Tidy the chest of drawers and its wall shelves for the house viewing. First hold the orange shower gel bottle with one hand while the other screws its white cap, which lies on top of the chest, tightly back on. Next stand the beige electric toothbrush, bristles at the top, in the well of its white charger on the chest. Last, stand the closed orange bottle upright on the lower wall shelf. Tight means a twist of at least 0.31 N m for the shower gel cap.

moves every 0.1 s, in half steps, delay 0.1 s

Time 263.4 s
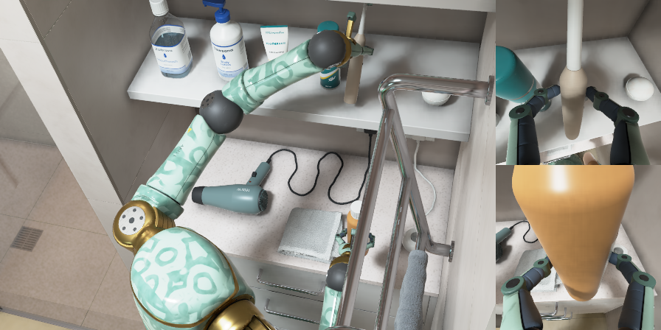C552 R519816440526540588596500472042t500475595i500528595e489813343 L524717486540561569586500450022t500512596i500479596e453724456

L498498496
hold
L498498496
hold
hold
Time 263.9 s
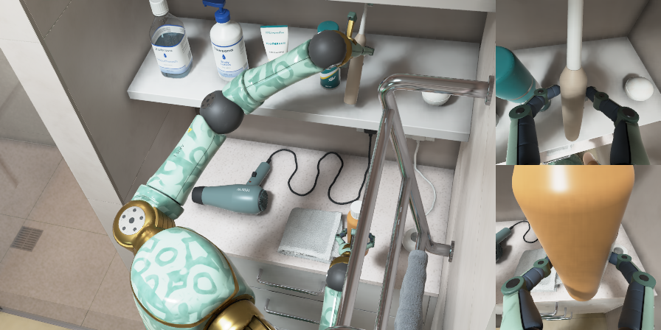C552 R519816440526540588596500472042t500475595i500528595e489813343 L524717486540561569586500450022t500512596i500479596e453724456

L495496489t500492497i500515496
L493494479t500486494i500523492
L490494465499502498500t500485493i500525490
L491498451498506496500t500484493
L495512441496514495500
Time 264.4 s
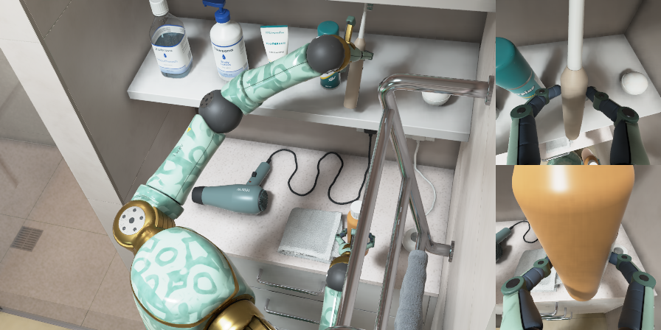C552 R519816440526540588596500472042t500475595i500528595e489813343 L523716481541561568586499448021t500512596i500480596e453724456

L500530432495522494500
L509552428492532493500
L517568426491540491500e491564524
L524582427492548486500e491580524
L527592430492550482500
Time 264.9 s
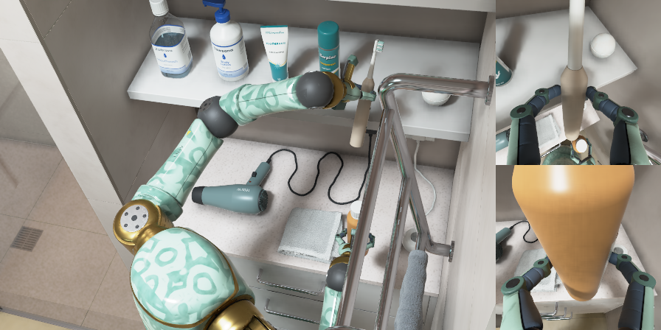C552 R519816440526540588596500472042t500475595i500528595e489813343 L527731461565560546564488424021t500512596i500480596e449738463

L526594433492550482500
L525588436492548484500
L522574443495540485500
L519560454496532486500
L514542467497524488500
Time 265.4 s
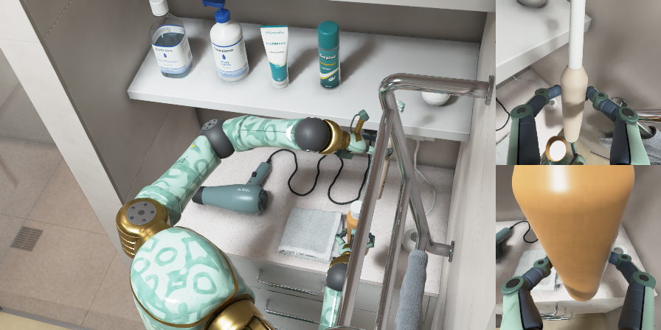C552 R519816440526540588596500472042t500475595i500528595e489813343 L534751446585551515531477408021t500512596i500480596e446754465

L508528479497516493500
L501514488
hold
hold
hold
hold
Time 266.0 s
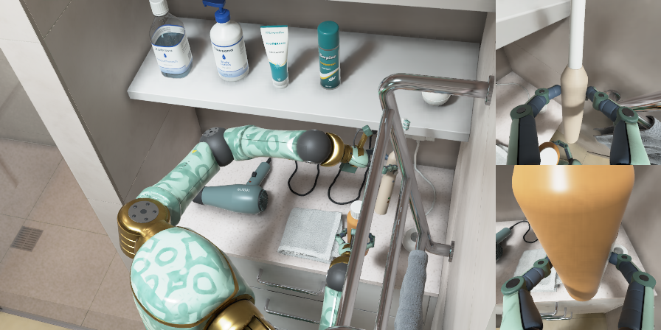C552 R519816440526540588596500472042t500475595i500528595e489813343 L536757443588548506521474406021t500512596i500480596e445760465

hold
L499496498
hold
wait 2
R499500498e497506508 L497502499
R499512498e483520512 L497514499e502518499
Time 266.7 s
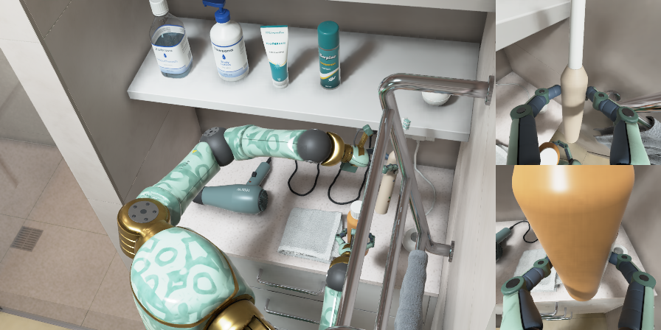C552 R519816440526540588596500472042t500475595i500528595e489813343 L536757443588548506521474406021t500512596i500480596e445760465

R497528499e474536516 L497528499e504534498
R497540499e474546516 L498542496e504546498
R499550498e475550513 L498552496e502554499
R499550498e479548512 L499550498e502552499
R498544496e485544511 L497544499e502548499
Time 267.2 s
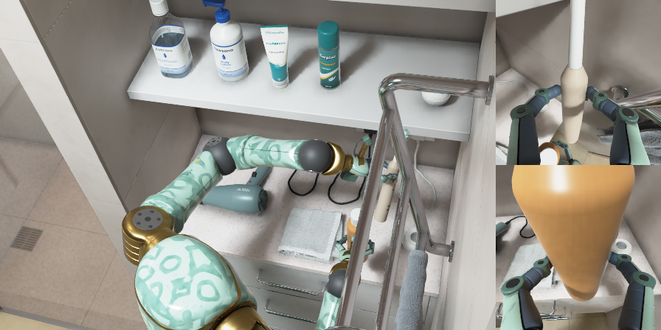C552 R519827440526540588596500472042t500475595i500528595e481825346 L536768443588548506521474406021t500512596i500480596e445773464

R498540496e489542509 L497538497e503544501
R497538499e490542511 L498538496e503544501
R497536499e490542511 L499538498e503542501
R499536498e490542511 L499536498e503542501
R498534496e488542512 L497534497e503540501
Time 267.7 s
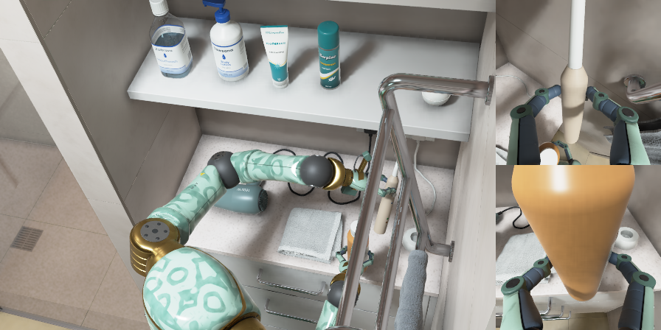C552 R519838440526540588596500472042t500475595i500528595e478836348 L536779443588548506521474406021t500512596i500480596e446784465

R498526496e488542517 L497526497e505536502
Re488526517 L497512497e504522500
hold
hold
hold
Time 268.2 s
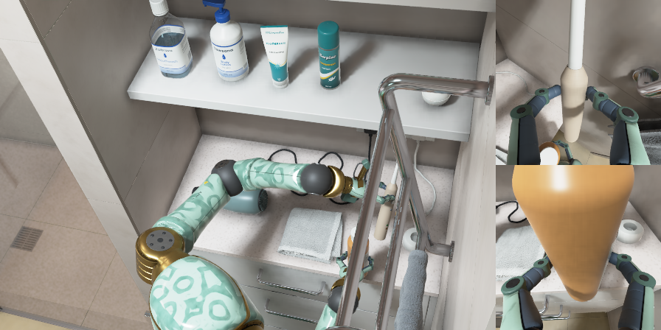C552 R519842440526540588596500472042t500475595i500528595e475842350 L536783443588548506521474406021t500512596i500480596e446789465

Rt500536478i500448464
L499500498502500499500
L503506503503502497500
Rt500535479i500447462 L510516507504502494500
L518532516507504490500
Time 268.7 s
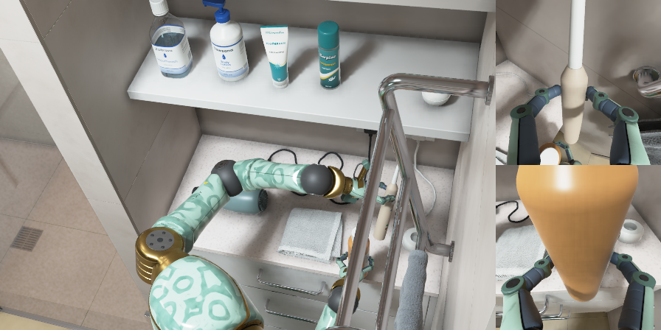C552 R519842440526540588596500472042t500476595i500529596e475842350 L536784443588547506520475405021t500512596i500480596e446790465

Rt500534480i500446460 L526548523511506486500
L537564533515508480500
L545580541520510476500
L549590546522510472500
L550594547522510472500
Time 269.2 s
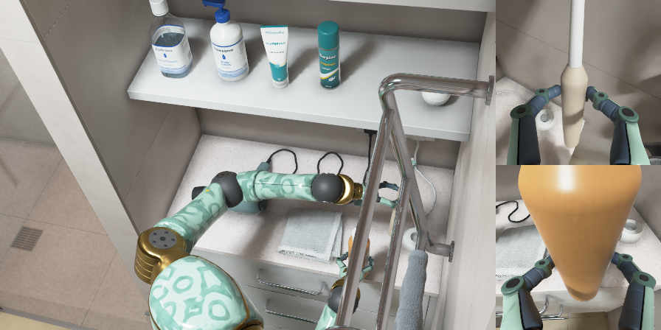C552 R519842440526540588596500472041t500477594i500529596e475842350 L545798451594533505511483402021t500512596i500480596e444799463

L547590540519508474500
L540582534516506477500
L529572524514504483500
L519560518509502487500e542500467
L511546510506500493500e537494474
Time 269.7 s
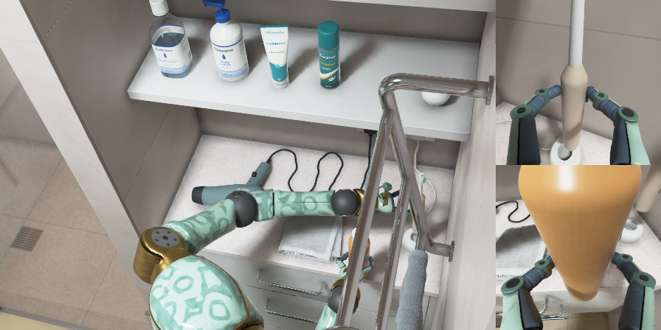C552 R519842440526540588596500472041t500477594i500529596e475842350 L557823462599510502502499400021t500512596i500480596e454807452

L503530505503498497500e525496482
L497520499
L497512497
hold
hold
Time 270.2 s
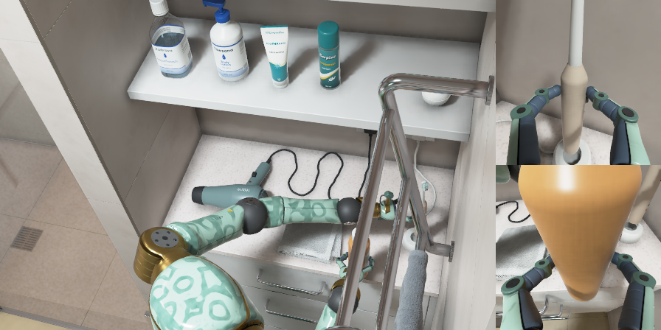C552 R519842440526540588596500472041t500477594i500529596e475842350 L559830464600508502502501400021t500512596i500480596e457807449

hold
hold
hold
hold
L496496495
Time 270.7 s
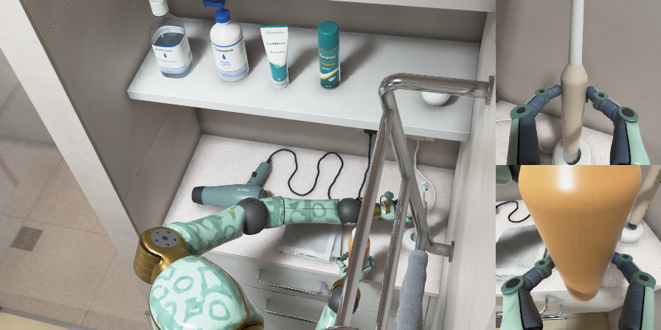C552 R519843440526540588596500472041t500477594i500529596e475842350 L559830464600508502502501400021t500512596i500480596e457807449

hold
hold
L496498495
L494500496
L489504496
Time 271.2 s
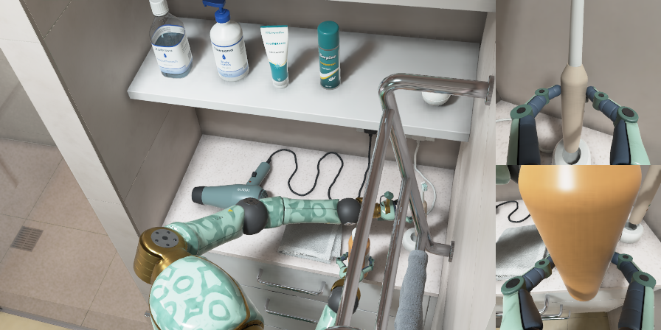C552 R519843440526540588596500472041t500477594i500529596e475842350 L559830463600508503502501400021t500512596i500480596e456807449

L488504497
L492504497502500499500
L497504497
R499498498 L498506496
L498504496
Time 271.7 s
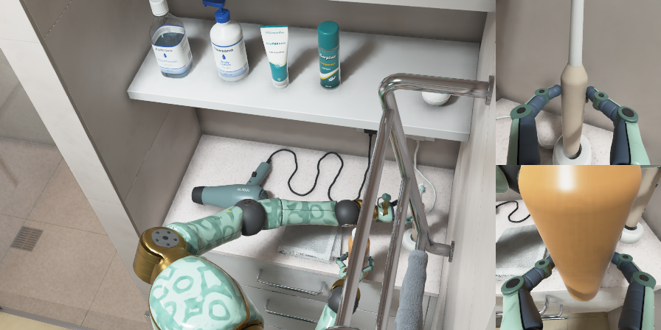C552 R519843440526540588596500472041t500477594i500529596e475842350 L557832464600508503502501400021t500512596i500480596e456808449

L498502496
L498502496
L498504496
L497506497
L497496497
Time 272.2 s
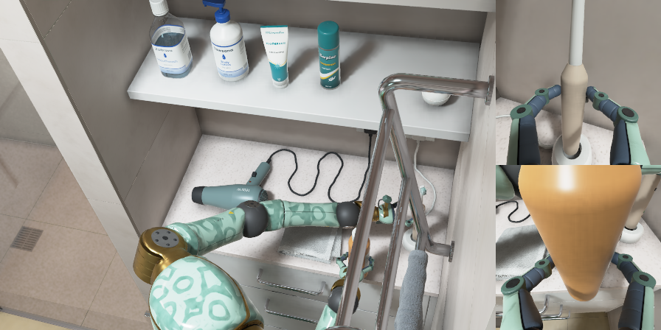C552 R519843440526540588596500472041t500477594i500529596e475842350 L558833463600507502502501400021t500512596i500480596e457808448

hold
hold
hold
hold
hold
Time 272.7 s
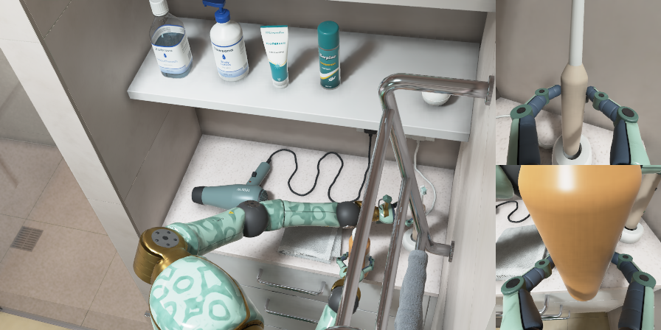C552 R519843440526540588596500472041t500477594i500529596e475842350 L558833463600508503502501400021t500512596i500480596e457808448

hold
L497494497
L497492497
L496492495
L492494493
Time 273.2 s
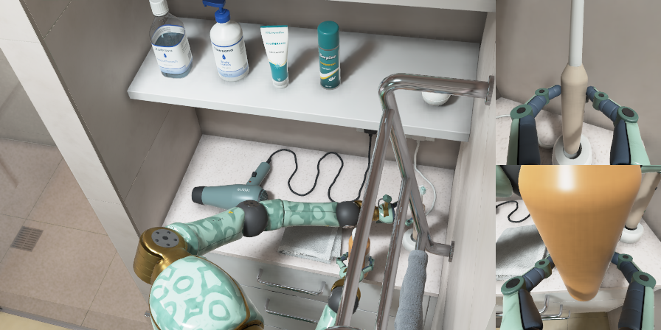C552 R519843440526540588596500472041t500477594i500529596e475842350 L558833463600508503503501400021t500512596i500480596e456808449

L492498493
L497502495
L500504496
L500504496
L497504497
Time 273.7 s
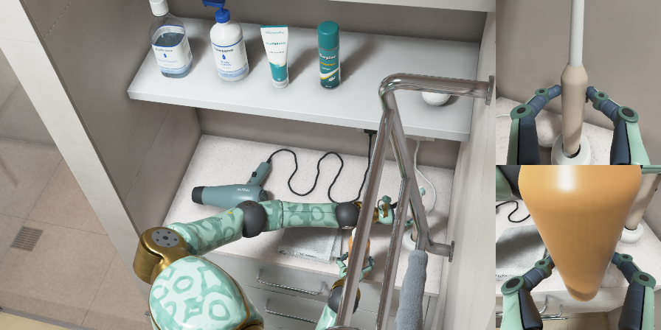C552 R519843440526540588596500472041t500477594i500529596e475842350 L558833463600507503502501400021t500512596i500480596e456809448

L497508497
L498496496
Li500525489
hold
Rt500534481i500447460 L497498497
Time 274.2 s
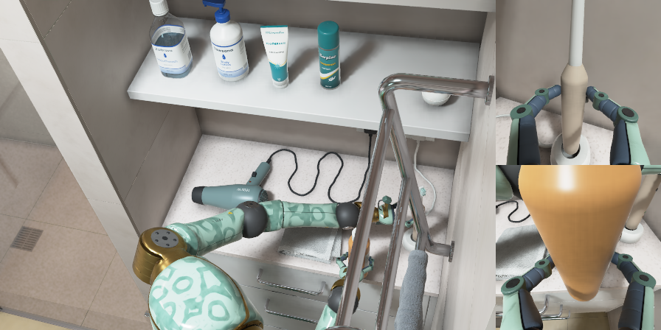C552 R519843440526540588596500472041t500477594i500529596e475842350 L558833463600508503502501400021t500512596i500480596e456808448

hold
hold
hold
L498494496
L497492497
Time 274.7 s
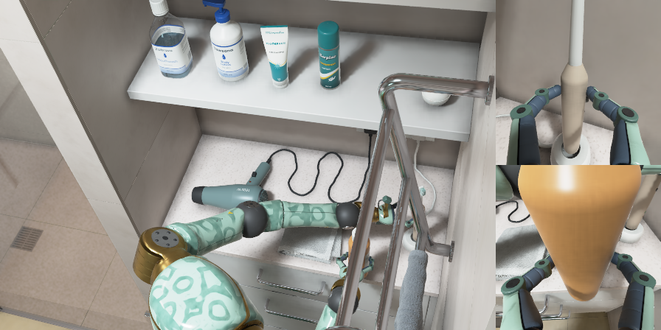C552 R519843440526540588596500472041t500477594i500529596e475842350 L558833463600508503502501400021t500512596i500480596e456808448

L493492499
L492496497
L494500496
L498502496
L500502496
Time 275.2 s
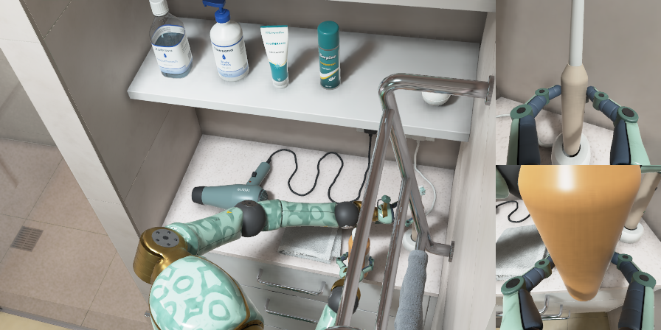C552 R519843440526540588596500472041t500477594i500529596e475842350 L557833463600508503502501400021t500512596i500480596e455809449

L498504496
L497506497
L497506497
L497506497
L496508495
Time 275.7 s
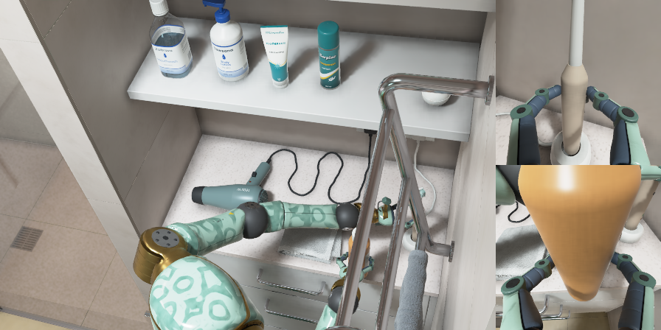C552 R519843440526540588596500472041t500477594i500529596e475842350 L557835463600508503503501400021t500512596i500480596e457809447

L496508495
L497508497
L497508497
L497508497
L497496497
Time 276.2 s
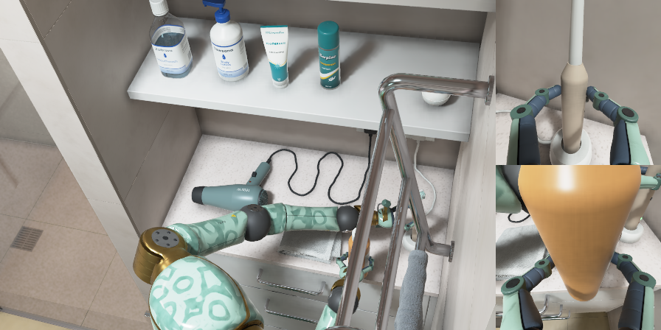C552 R519843440526540588596500472041t500477594i500529596e475842350 L557837463600507502502501400021t500512596i500480596e458809446

hold
hold
hold
hold
hold
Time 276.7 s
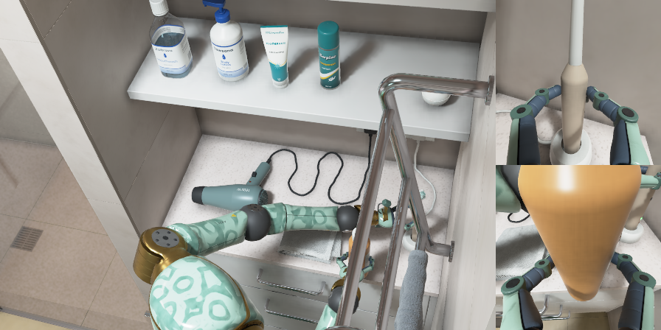C552 R519843440526540588596500472041t500477594i500529596e475842350 L557837463600507503502501400021t500512596i500480596e458809446

R499488498 Lt500490496i500516495
R497478499 Lt500498500i500503500
R497464499 Lt500502500i500498500
R498452501 Lt500504500i500497500
R499438503500498500500 L492496497t500511499i500493500
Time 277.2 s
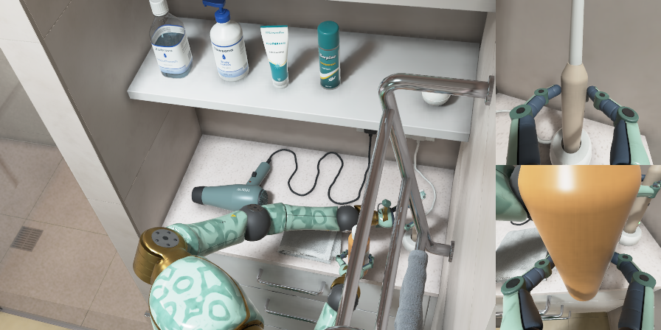C552 R519839440526540588596500472041t500477594i500529596e475842351 L557837463600508503502501400024t500513597i500478597e458809446

R499424503 L488496497t500522499i500482500
R497408503 L483496497t500518500i500487500
R497396503500498500500 L478496495i500494500
R497384503 L472496497
R497376503502498499500 L472496495
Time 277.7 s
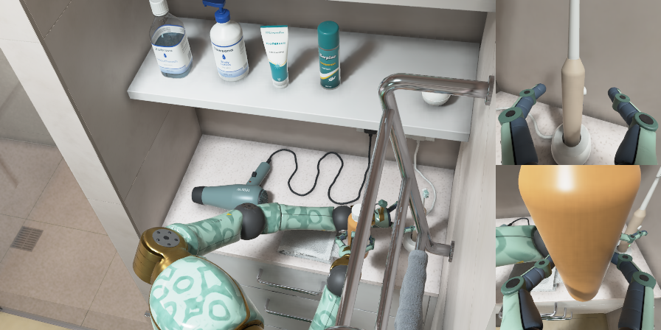C552 R519818441525540588596500473041t500477594i500529596e480839361 L555837463600508503502502400060t500535597i500464597e454811449

R497372503502498499500 L472494495
R497370503500496500500e567436575 L472494495
R497372503e585422565 L473496495
R499372503500498500500e579410558 L475498494
R499370503500498500500e574398552 L480496496
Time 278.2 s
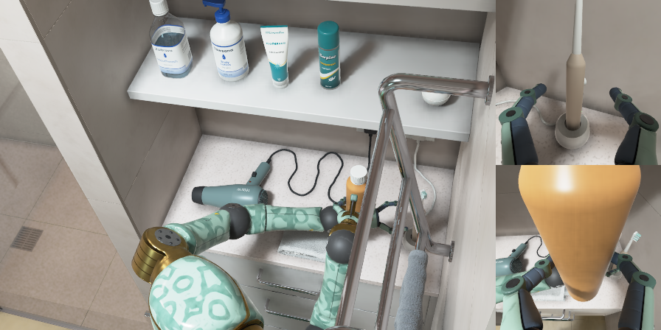C552 R518785443522540589597500476041t500477594i500529596e496824380 L548836463600508503503501400060t500536597i500465597e444815452

R497370503e571388540 L485496496
R498372505501498497500e567382526
R501374506e555380519 L496500495
R504384514502498499500e531388519
R507394525t500534482i500448459 L498498496
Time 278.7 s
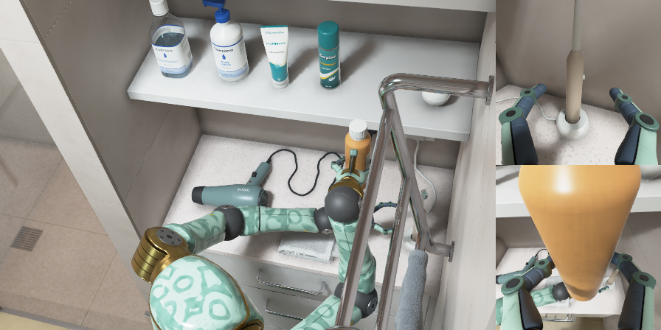C552 R518752445521540589597500477041t500477594i500529596e514795390 L545837462600508503502501400060t500536597i500465597e441817453

R509408540
R514424551 L499498494
R519440562502502499500
R523454569
R524474572502502499500
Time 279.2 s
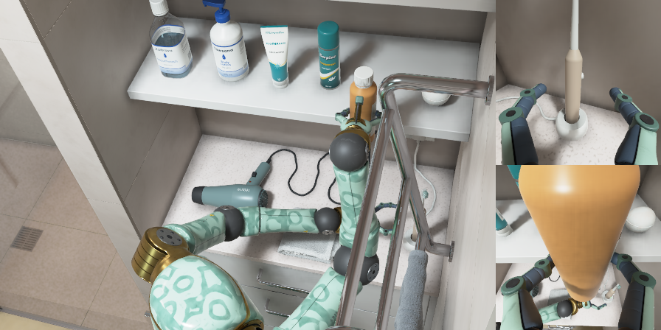C552 R522729457521539590597500477041t500476594i500529596e513771395 L545837462600508503502501400060t500536597i500465597e441817452

R525490574502504499500
R523504569
R521512561501502497500 L497496495
R517516547503502497500
R514516535502502499500
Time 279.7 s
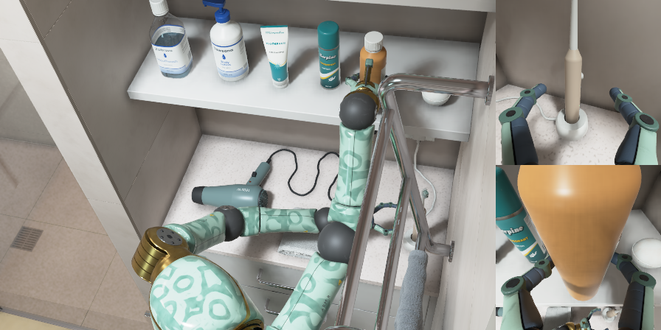C552 R529727477523539589597500475041t500476594i500529596e506758398 L545837462600508503502501400060t500536597i500465597e441818452

R509514520
R504514509502502499500
R500512500
R500510496 L498496496
R498504492
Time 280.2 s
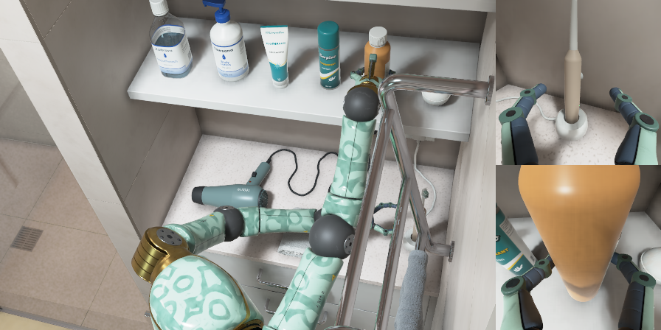C552 R531732484525537589597499474041t500476594i500529596e503755399 L545837462600508503502501400060t500536597i500465597e441818452

hold
hold
hold
hold
hold
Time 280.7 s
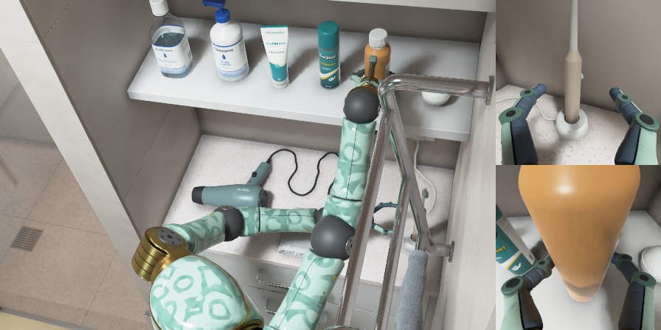C552 R532732484525537589596499474041t500476594i500529596e503756399 L545836462600508503502501400060t500536597i500465597e441818452

R498498490 L499498494
hold
hold
hold
R497500493
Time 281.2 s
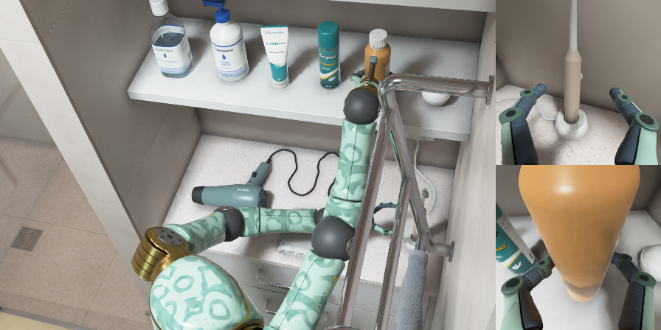C552 R532732483525537589596499474041t500476594i500529596e504757399 L545836462600508503502501400060t500536597i500465597e441818452

R497504493
R499508494
R499512494
R499510494
R499510494
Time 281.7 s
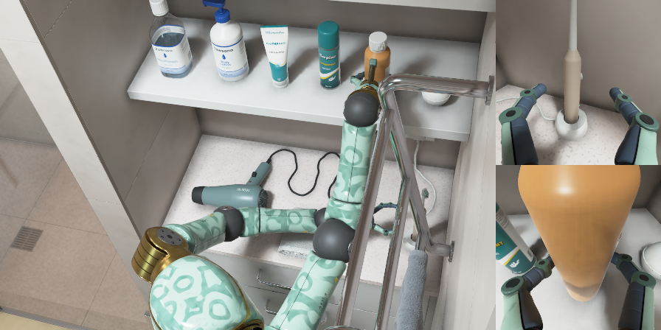C552 R531734483525537589597499474041t500476594i500529596e504760399 L545836462600508503502501400060t500536597i500465597e441818452

R497498495
hold
hold
hold
hold
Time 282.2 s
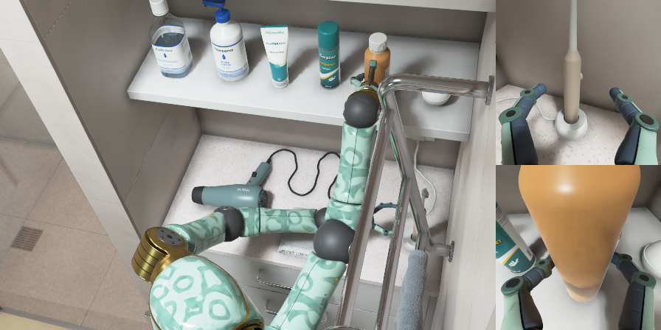C552 R531735483525537589596499474041t500477594i500529596e504760399 L545836462600508503502501400060t500536597i500465597e441818452

hold
Rt500530487i500451467
Rt500514497i500470492
Rt500499500i500501500
Rt500498500i500503500
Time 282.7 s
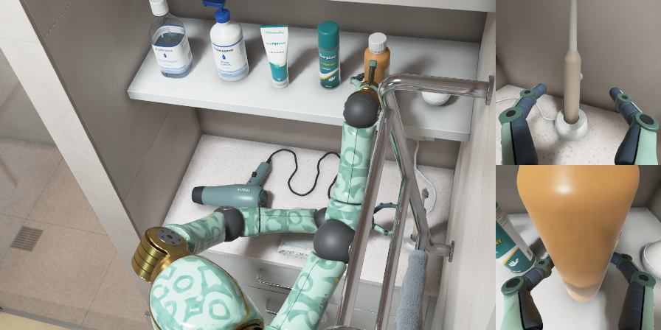C552 R531735483525537589597499474043t500475595i500529596e504760399 L545836462600508503502501400060t500536597i500465597e441818452

Rt500497500i500505500
R499500494t500486501i500513500
Rt500480501i500517500
Rt500486501i500509500
Ri500501500
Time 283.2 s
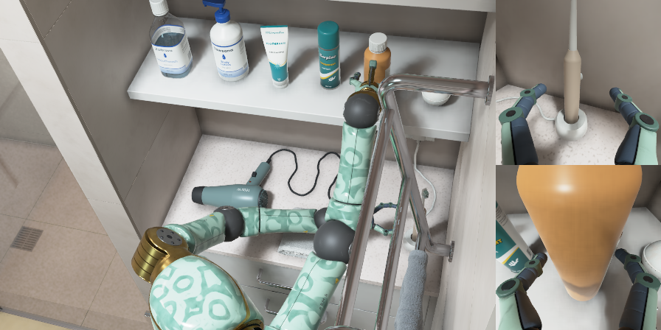C552 R532735483525537589597499474078t500457596i500546597e505760399 L545836462600508503502501400060t500536597i500465597e441818452

hold
Rt500501500
hold
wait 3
R497498493
R497496488
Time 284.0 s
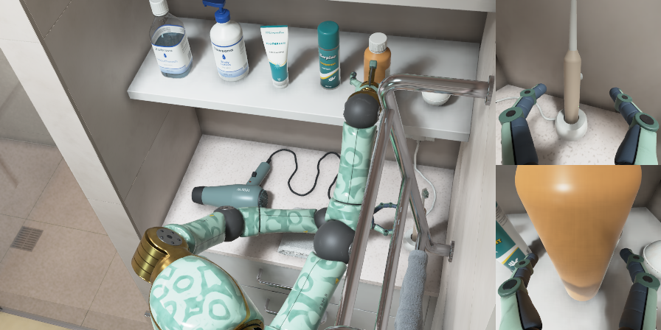C552 R532735483525537589597499474077t500456596i500544597e505760399 L545836462600508503502501400060t500536597i500465597e441818452

R495494480
R493490470
R487486453
R483484433
R479488421
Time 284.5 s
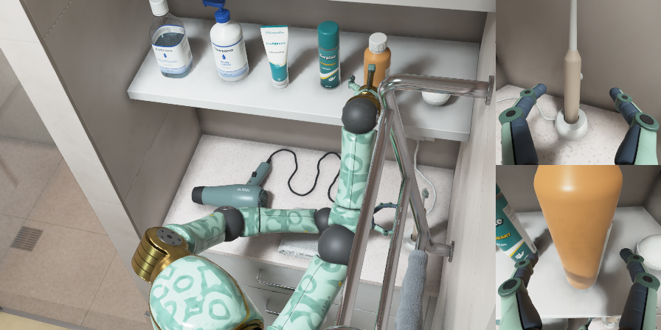C552 R530733477525537589596499474077t500456596i500544597e507764398 L545836462600508503502501400060t500536597i500465597e441818452

R479492421
R483494435
R486496451
R491498471
hold
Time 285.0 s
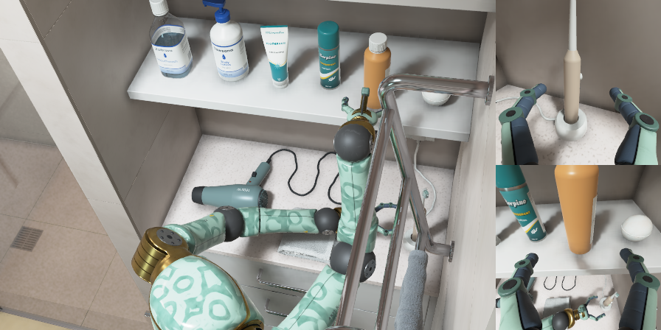C552 R525731460525537590596499474077t500456596i500544597e512772396 L545836462600508503502501400060t500536597i500465597e441818452

hold
hold
hold
R499498498
R498498501
hold
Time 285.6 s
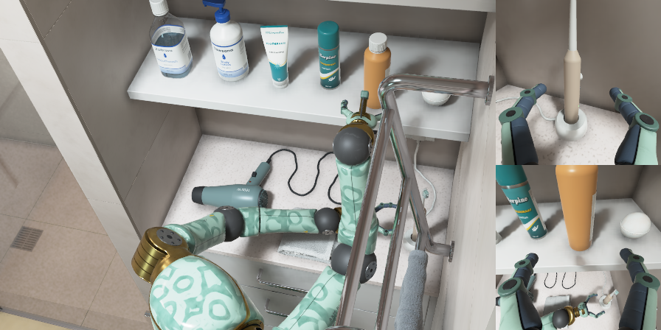C552 R525731460525537589597499474077t500456596i500544597e512772396 L545836462600508503502501400060t500536597i500465597e441818452

hold
hold
hold
hold
hold
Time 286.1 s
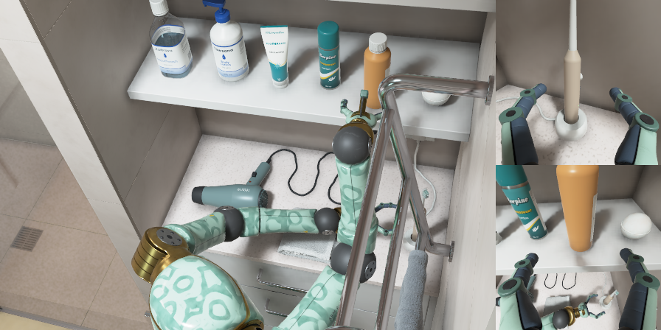C552 R525731460525537589597499474077t500456596i500544597e512772396 L545836462600508503502501400060t500536597i500465597e441818452

hold
hold
hold
hold
hold
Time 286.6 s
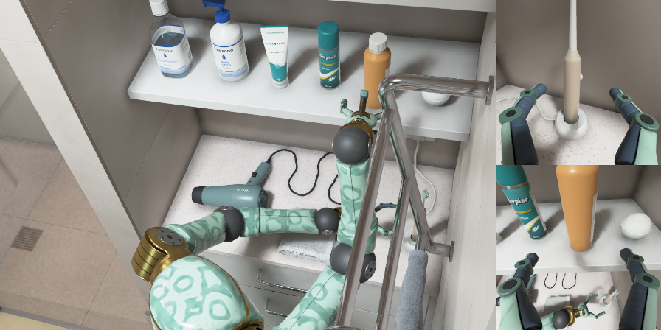C552 R525731460525537589597499474077t500456596i500544597e512772396 L545836462600508503502501400060t500536597i500465597e441818452

done
